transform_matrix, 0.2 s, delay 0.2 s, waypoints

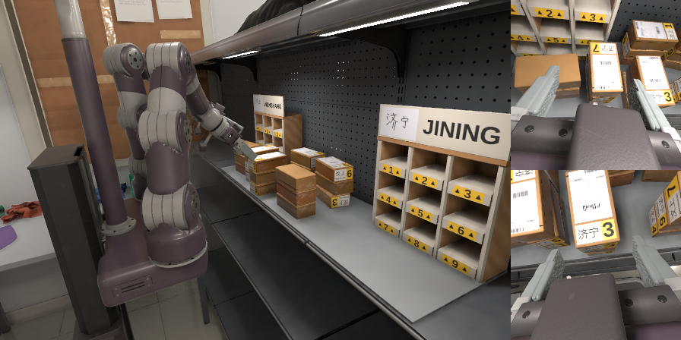R 381 134 160, 66 1 -76, 2 -100 0, 94. L 414 292 229, 81 -14 -56, -17 -99 0, 94. Base. Camera -12 -789 423, 40 86 -31, 90 -44 -6
right matrix: 0.755 0.017 0.655 0.381 0.015 -1.000 0.008 0.134 0.655 0.004 -0.755 0.160; gripper: 0.094
left matrix: 0.554 -0.170 0.815 0.414 -0.099 -0.985 -0.138 0.292 0.826 -0.004 -0.563 0.229; gripper: 0.094
base: 0.000 0.000 0.000

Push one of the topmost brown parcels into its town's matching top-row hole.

right matrix: 0.757 0.016 0.654 0.383 0.014 -1.000 0.008 0.131 0.654 0.003 -0.757 0.156
left matrix: 0.549 -0.170 0.819 0.414 -0.104 -0.985 -0.135 0.290 0.830 -0.011 -0.558 0.229
